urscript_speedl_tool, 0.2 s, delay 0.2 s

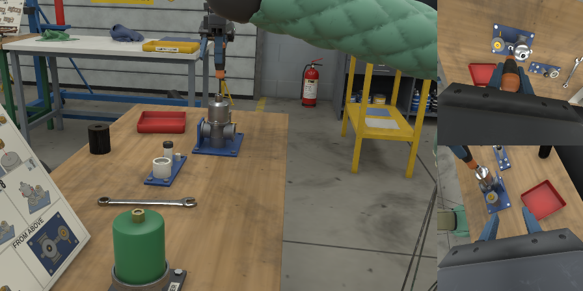R -18 241 1414, -19 75 -63, -96 0 29, 50. L 8 213 1228, 0 100 0, -18 0 -98, 29. Camera 467, 1 36 93, 100 -2 0

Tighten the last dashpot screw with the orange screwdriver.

speedl(in_tool([0.000, 0.000, 0.000, 0.00, 0.00, 0.00]), a=5) # right
rq_move(139) # right
speedl(in_tool([0.003, -0.011, 0.000, 0.00, 0.01, 1.66]), a=5) # left
rq_move(255) # left
